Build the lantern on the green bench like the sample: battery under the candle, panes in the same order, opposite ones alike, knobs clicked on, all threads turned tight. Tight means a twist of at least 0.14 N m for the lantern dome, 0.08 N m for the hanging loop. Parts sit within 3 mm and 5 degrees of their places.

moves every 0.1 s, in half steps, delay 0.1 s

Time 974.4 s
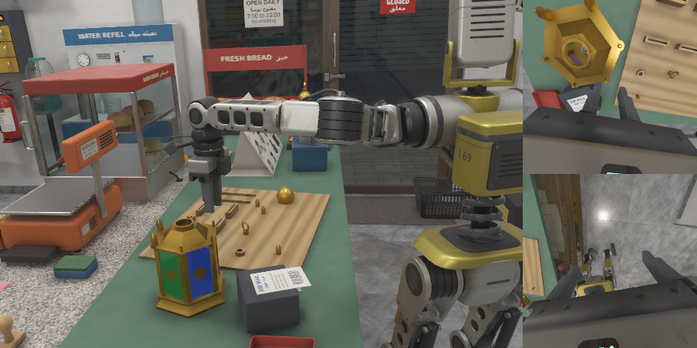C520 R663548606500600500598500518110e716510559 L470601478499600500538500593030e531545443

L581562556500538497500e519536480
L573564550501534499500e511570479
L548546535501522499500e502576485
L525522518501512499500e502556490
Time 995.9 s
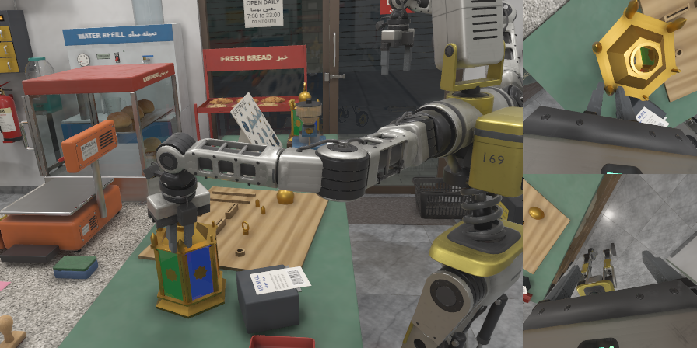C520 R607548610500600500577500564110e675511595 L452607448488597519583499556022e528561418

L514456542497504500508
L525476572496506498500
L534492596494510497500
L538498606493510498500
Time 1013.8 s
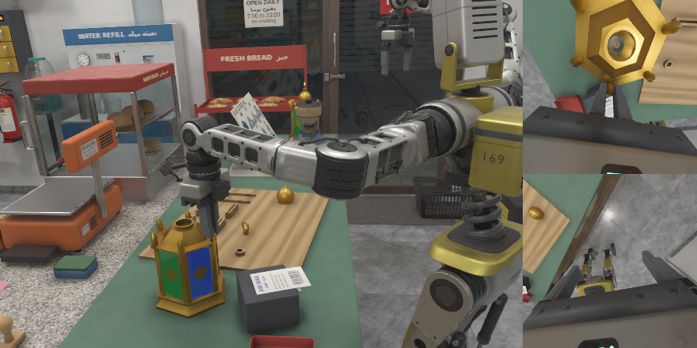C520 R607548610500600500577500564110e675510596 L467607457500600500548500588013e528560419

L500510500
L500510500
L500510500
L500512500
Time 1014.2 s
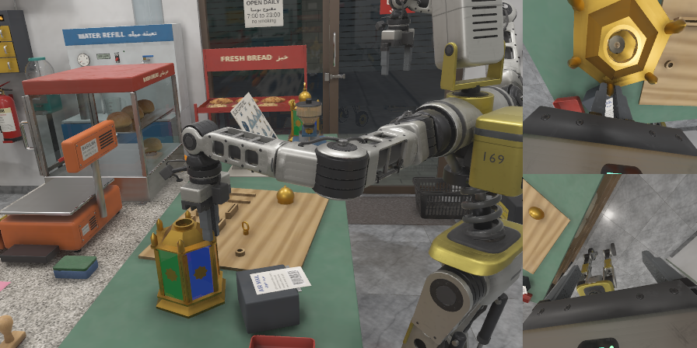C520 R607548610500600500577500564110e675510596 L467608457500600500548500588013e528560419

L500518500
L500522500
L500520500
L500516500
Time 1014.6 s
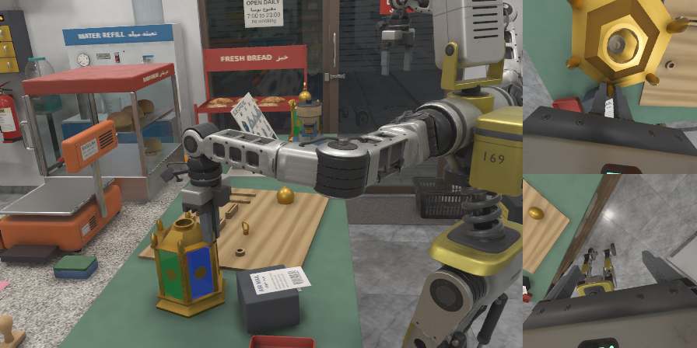C520 R607548610500600500577500564110e675510596 L467610457500600500548500588013e528560418

hold
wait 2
L500510500
L500506500
L500504500
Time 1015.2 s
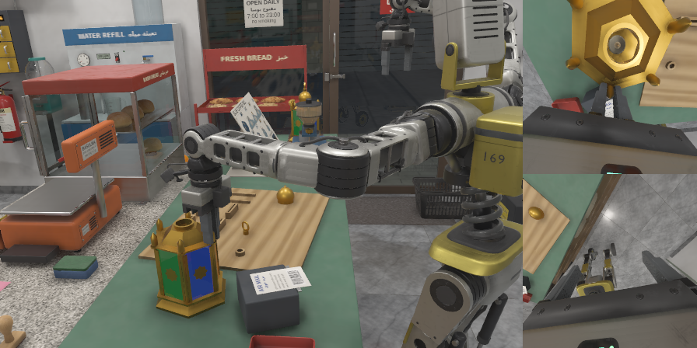C520 R607548610500600500577500564110e675510596 L467610457500600500548500588013e528560418

L500500500
hold
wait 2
L500500500500500500510
L500500500500500500509
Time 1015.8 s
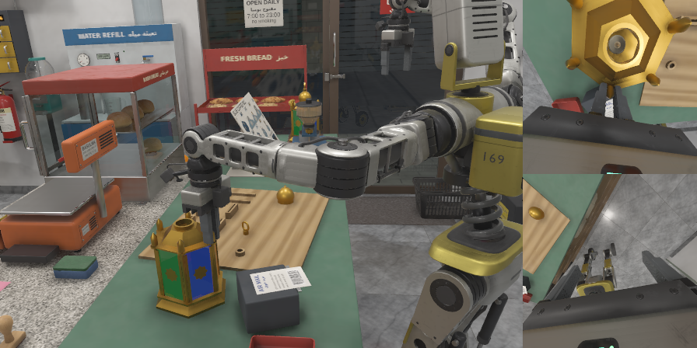C520 R607548610500600500577500564110e675510596 L467610457500600500548500588013e528560418

hold
hold
L500488503
L501470507
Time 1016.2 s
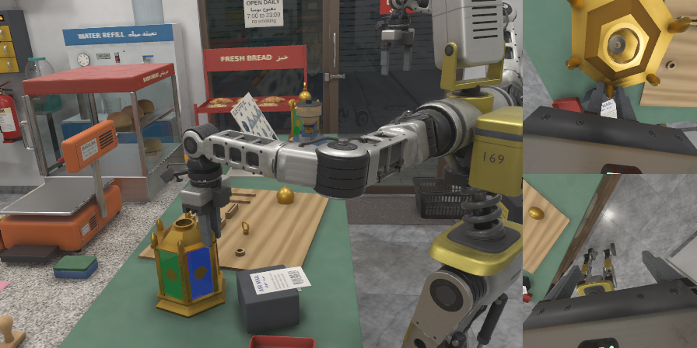C520 R607548610500600500577500564110e675510596 L467610457500600500548500588022e528560418

L509456527500506500540
L523454560500514500540
L531466591500520500540
L536486605500522500518
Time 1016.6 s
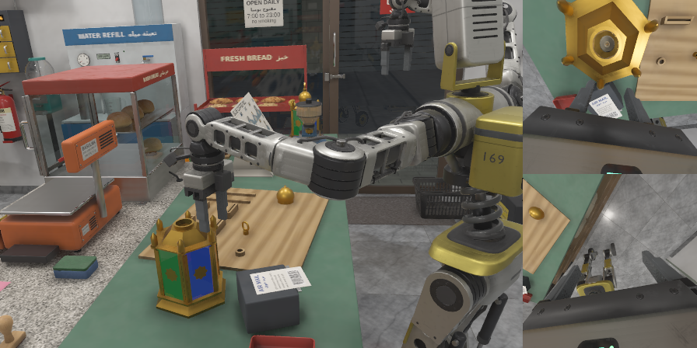C520 R607548610500600500577500564110e675510596 L470602464500600500552500585062e526560420

L539502608500524500500
L539510608499524499500
L539516608500524500500
L538522609500524500500
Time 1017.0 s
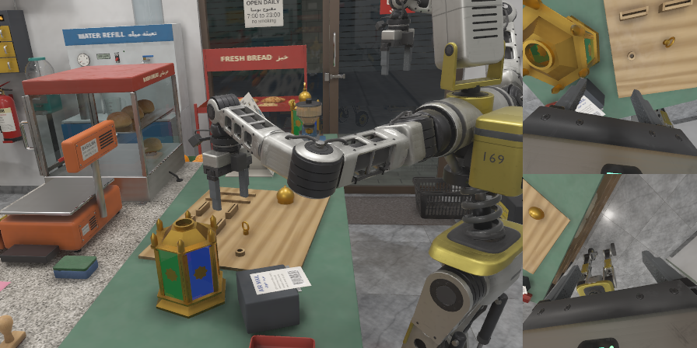C520 R607548610500600500577500564110e675510596 L478601487500600500567500575080e517563429

L538526606501522499500
L538528606501522499500
L538528606500524500500
L539526608500524500500
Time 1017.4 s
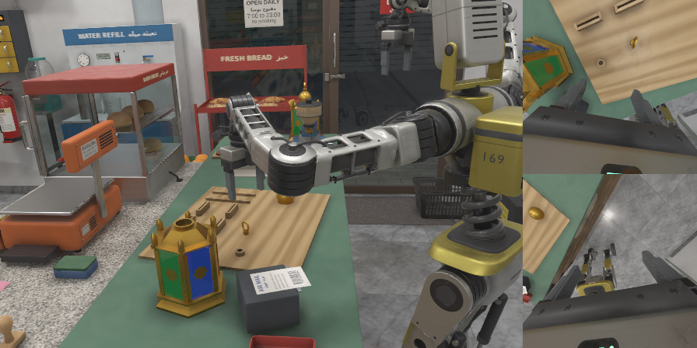C520 R607548610500600500577500564110e675510596 L486606511500600500579500562080e509567444

L538526606501524499500e475514591
L538526606503524500500e482514593
L538524606501522501500e489518597
L538528606500522500500e496516599
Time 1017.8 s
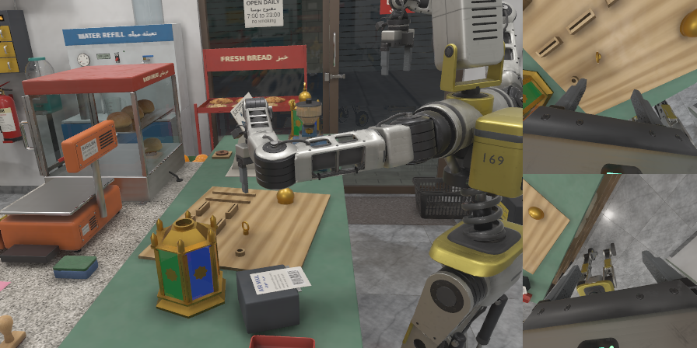C520 R607548610500600500577500564110e675511595 L494612534500600500589500546080e503572464

L538528606500524500500
L538526606503524500500
L538526606503524500500
L538526606501522501500
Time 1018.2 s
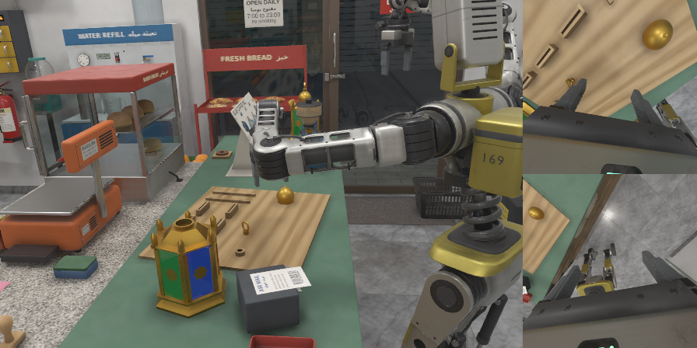C520 R607548610500600500577500564110e675511595 L503618557500600500595500530080e503575486

L538526606501522501500
L536526605500522500500
L529526582500518500500
L516524545501510501500
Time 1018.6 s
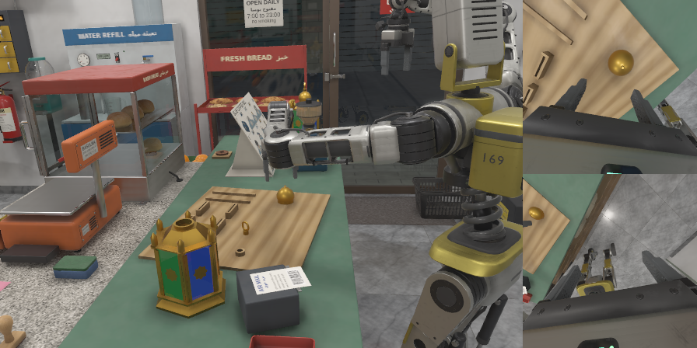C520 R607548610500600500577500564110e675511595 L511624581500600499599500514080e511576509

L504518516503504500500
L500510503
hold
hold
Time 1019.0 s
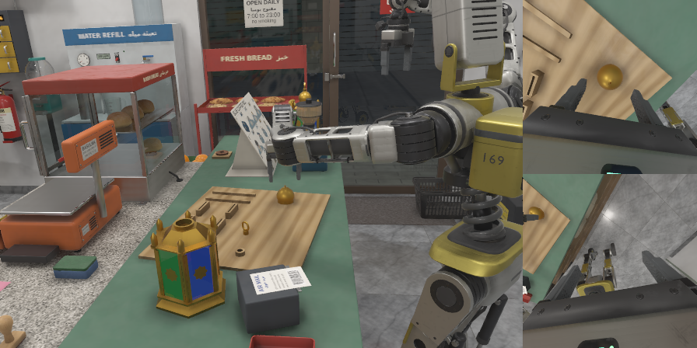C520 R607548610500600500577500564110e675511595 L513628587500600500600500509080e514577515

hold
hold
L499512501
L499526501
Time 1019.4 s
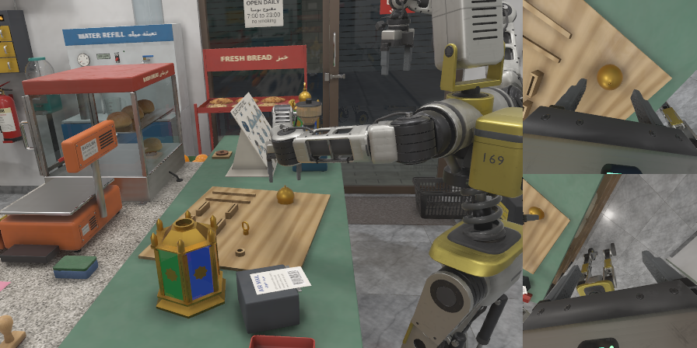C520 R607548610500600500577500564110e675511595 L513628587500600500600500509080e514577515

L501536501
L500540500
L500544500
L500544500
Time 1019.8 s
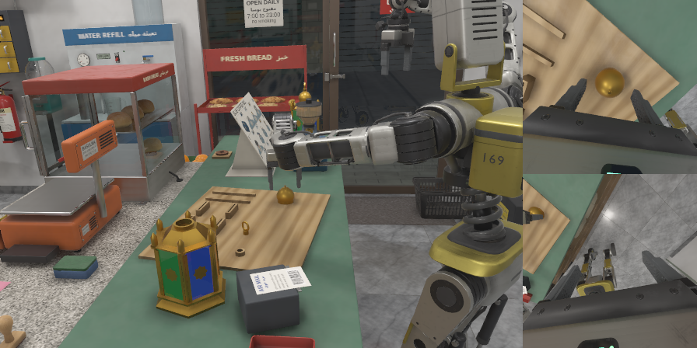C520 R607548610500600500577500564110e675511595 L513636587500600500600500509080e515580515

L500538500
L500530500
L500518500
hold
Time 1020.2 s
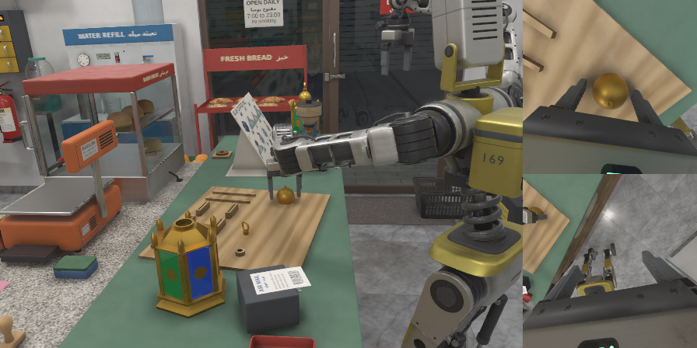C520 R607548610500600500577500564110e675511595 L513644587500600500600500509080e516584515

hold
L501498501500500500465
hold
hold
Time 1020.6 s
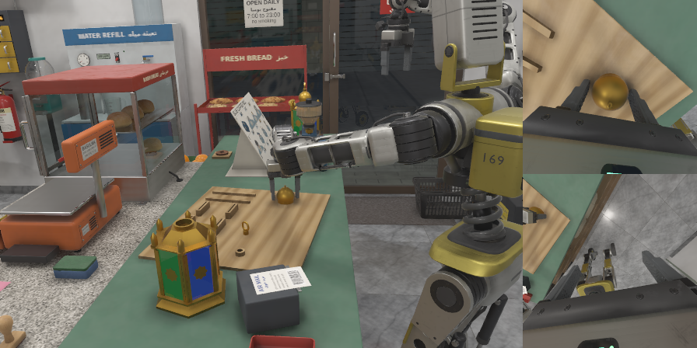C520 R607548610500600500577500564110e675511595 L513644587500600500600500509059e516584515

hold
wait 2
L499480496500498500500
L493462487500492500500
L478456458500470500500
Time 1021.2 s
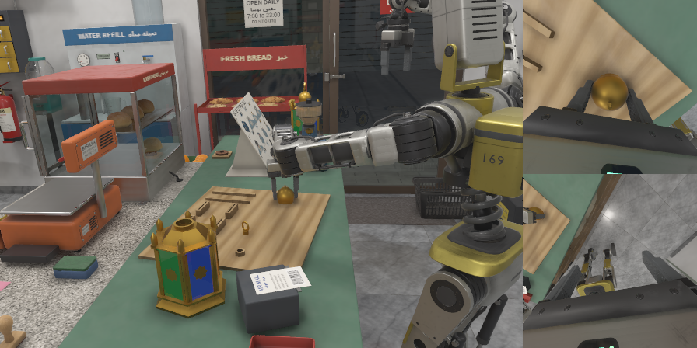C520 R607548610500600500577500564110e675511595 L513643587500600500600500509059e516584515

L462458426500448500500
L453460410500436500500
L452460406499432499500
L453462405499432499500
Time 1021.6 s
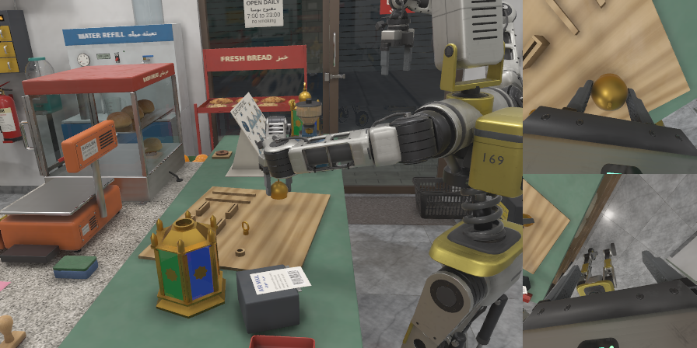C520 R606548610500600500577500564110e675511595 L506633573500600501591500542059e508581501

L453462405499432499500
L453462405499432499500
L452462406499432499500
L452462406500432500500
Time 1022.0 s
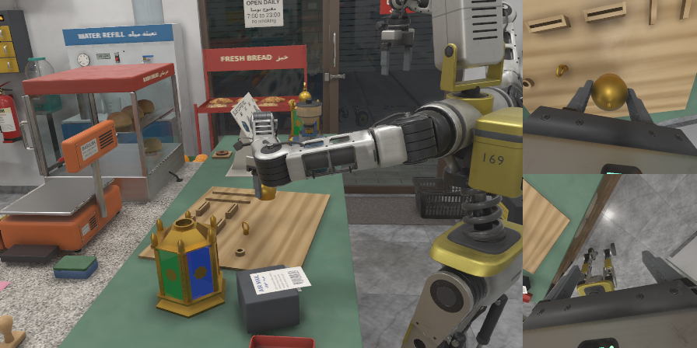C520 R607548610500600500577500564110e675511595 L496625553500600501559499581059e503578481

L452460406499432501500
L453460405499432499500
L452460406499432499500
L452462406500432500500
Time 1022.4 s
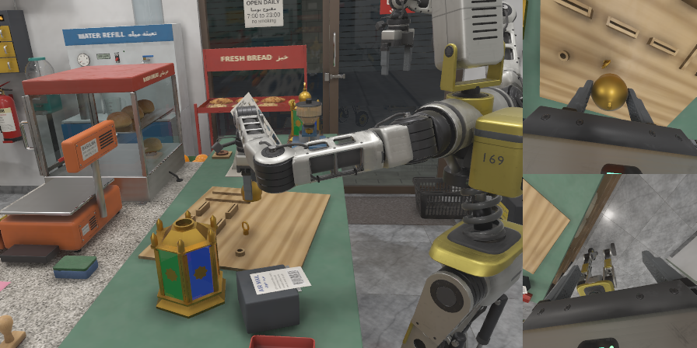C520 R607548610500600500577500564110e675511595 L485616532500600501511500599059e503574463

L452462406500432500500
L452462406500434500500
L452460406497434500500
L453460407499432499500
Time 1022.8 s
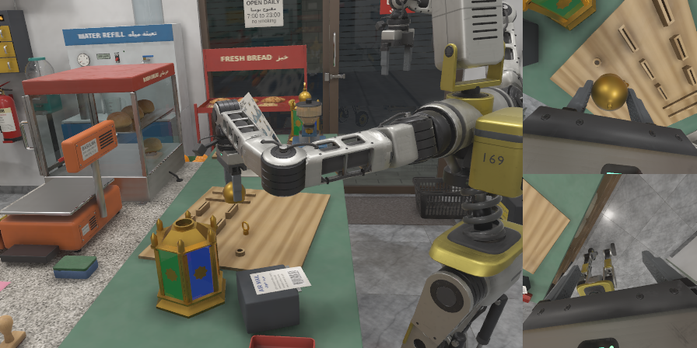C520 R607548610500600500577500564110e675511595 L475608511500600501460499592059e507569448

L453462407500432500500
L452466406499432501500
L452470403499432501500
L451478402500430500500
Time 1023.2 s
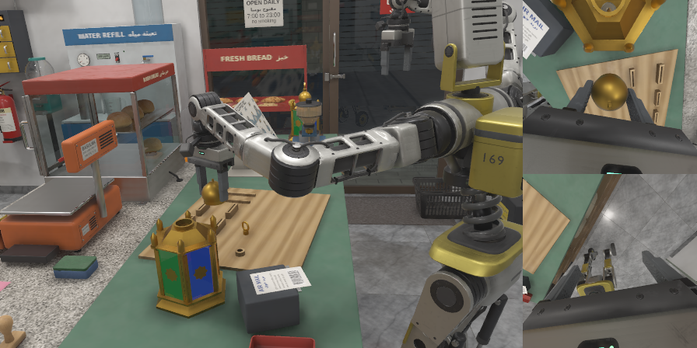C520 R607548610500600500577500564110e675511595 L465600491500600500420500560059e511566439

L450486404500430500500
L456496416500440500500
L465504432499452501500
L480510461499472501500
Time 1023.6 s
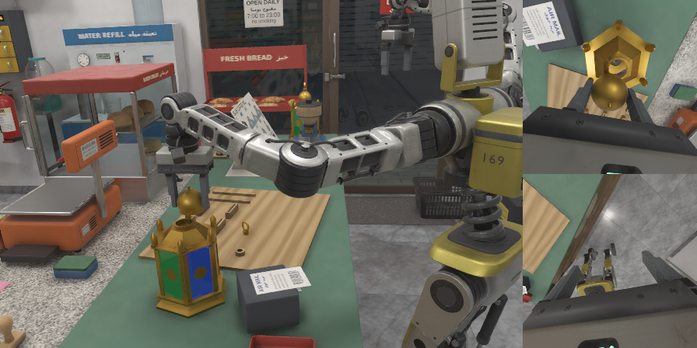C520 R607548610500600500577500564110e675511595 L454596470500600501401500514059e513565435

L492514486499490501500
L499510499
L500504500500500500500
hold
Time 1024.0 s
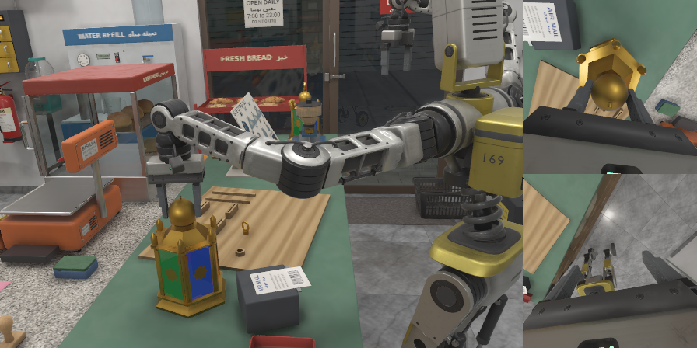C520 R607548610500600500577500564110e675511595 L452599465500600500400500501059e514564434

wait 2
L501500501
L501502501
L503506500
L501508499
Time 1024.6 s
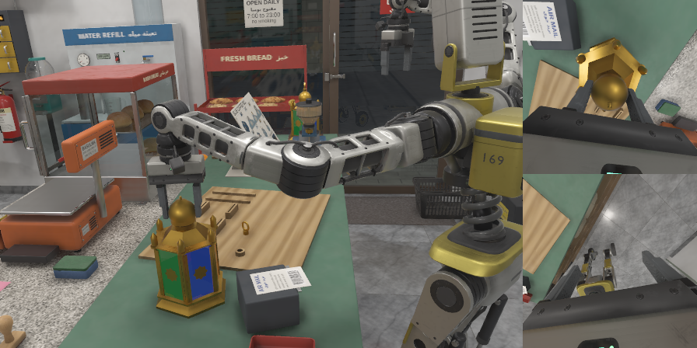C520 R607548610500600500577500564110e675511595 L452599465500600500400500500059e514564434

L500508500
L500508500
hold
hold
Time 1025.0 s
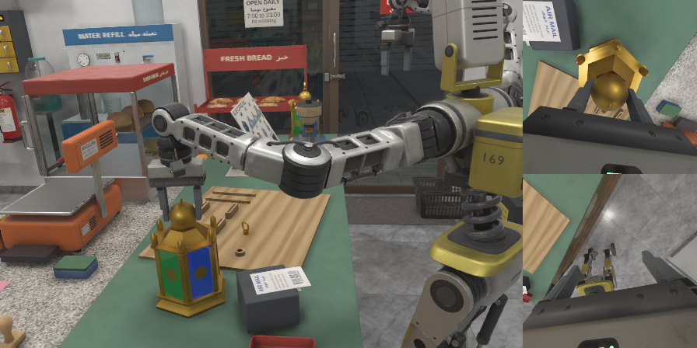C520 R607548610500600500577500564110e675511595 L452601465500600500400500500059e514564434

L500500500
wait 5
L501500501
L501502501500506500500
L501502501500542500500
L501502501500584500500
L501502501500602500500
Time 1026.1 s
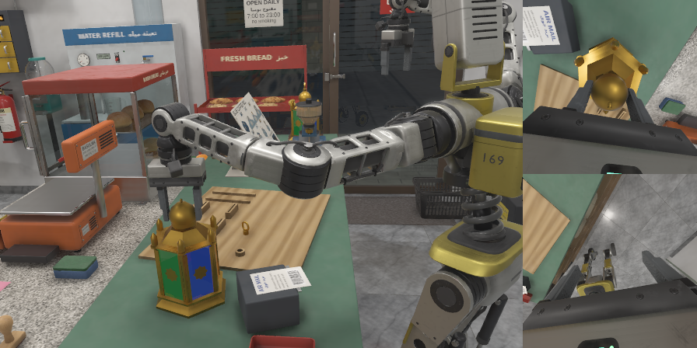C520 R607548610500600500577500564110e675511595 L452601465500600500401500513059e514564434

L501502501500604500500
L501502501500606500500
L503502500500606500500
L503502500500606500500
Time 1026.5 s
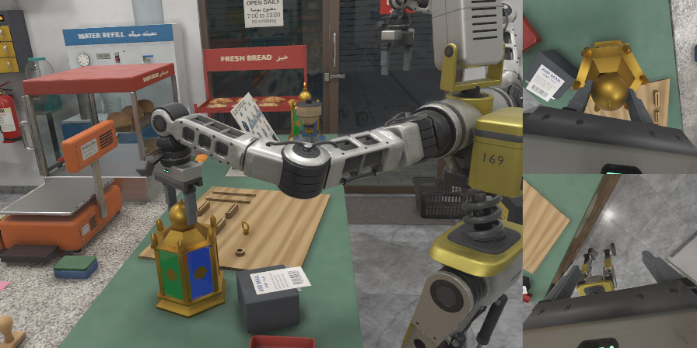C520 R607548610500600500577500564110e675511595 L452601465500600500430500572059e514565434

L503502500500606500500
L503502500500606500500
L504502499500604500500
L503502497500604500500
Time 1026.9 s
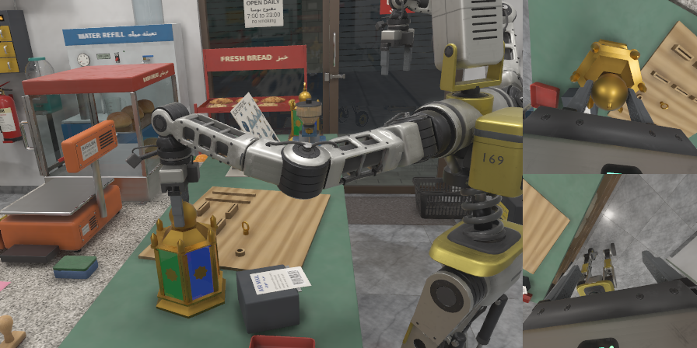C520 R607548610500600500577500564110e675511595 L452601465500600500511500599059e514565434

L503502497499606499500
L503502497499606499500
L503502497500606500500
L502502496500604500500
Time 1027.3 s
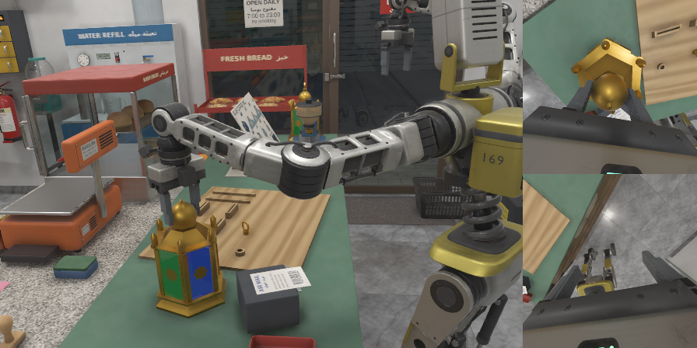C520 R607548610500600500577500564110e675511595 L452601465500600500578500562059e514565434

L502502496500604500500
L502502496500604500500
L502502496500606500500
L499502496499606501500
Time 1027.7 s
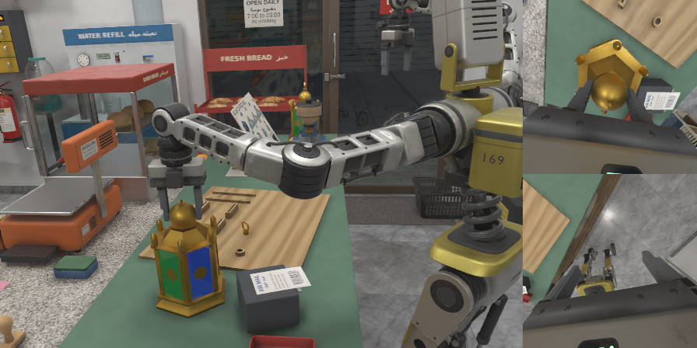C520 R607548610500600500577500564110e675511595 L452601465500600501599500490059e514565434

L499502496499598501510
L499502496500560500508
L499502496500522500500
hold
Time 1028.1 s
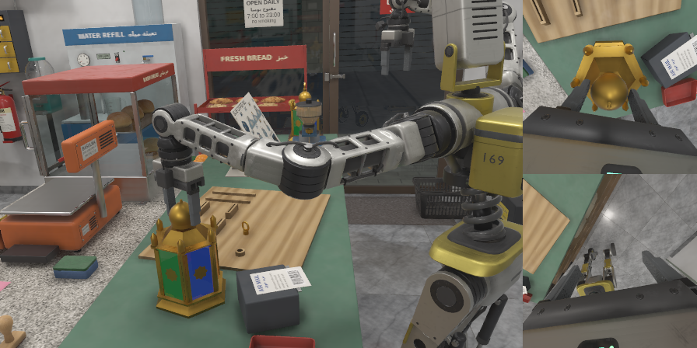C520 R607548610500600500577500564110e675511595 L452601465500600500573500432069e514565434

L500500500500492500500
L499500501500454500500
L499500501500412500500
L500500500500392500500
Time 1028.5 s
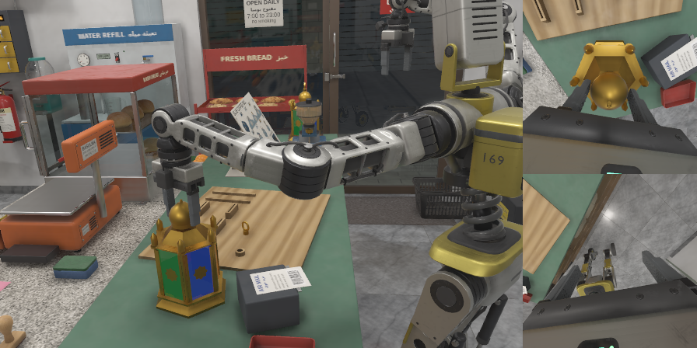C520 R607548610500600500577500564110e675511595 L452601465500600500576500435067e514565434

L500500500500390500500
L500500500500390500500
L500500500500388500500
L500500500500388500500
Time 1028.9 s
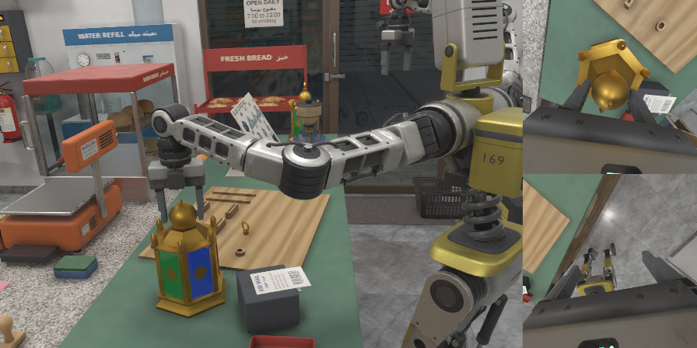C520 R607548610500600500577500564110e675511595 L452601465500600500600500509067e514565434

L500500500500390500500
L500500500500390500500
L500500500500388500500
L500500500500388500500
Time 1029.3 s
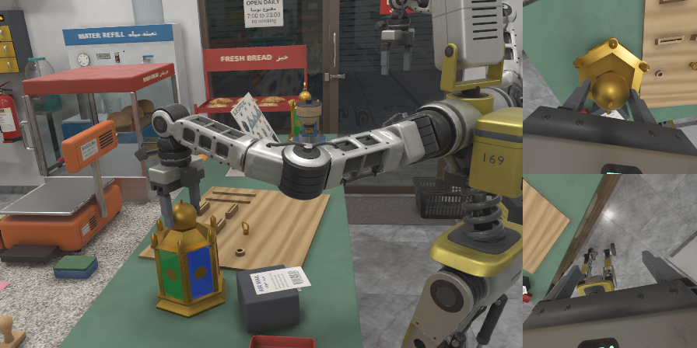C520 R607548610500600500577500564110e675511595 L452601465500600500552500586067e514565434

L500500500500390500500
L500500500500390500500
L500500500500388500500
L500500500500388500500
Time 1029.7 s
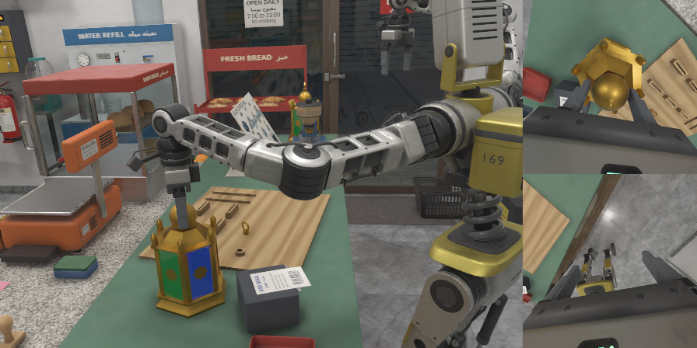C520 R607548610500600500577500564110e675511595 L452601465500600500471500596067e514565434

L500500500500390500500
L500500500500390500500
L500500500501396499500
L500500500501436499500
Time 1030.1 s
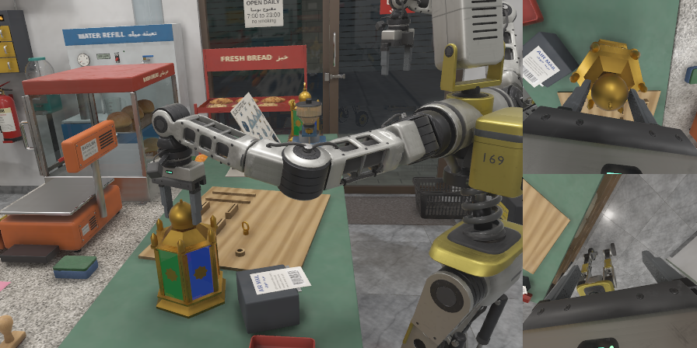C520 R607548610500600500577500564110e675511595 L452601465499600500410500543067e514565434

L500500500500478500500
hold
L501500499500500500479
hold
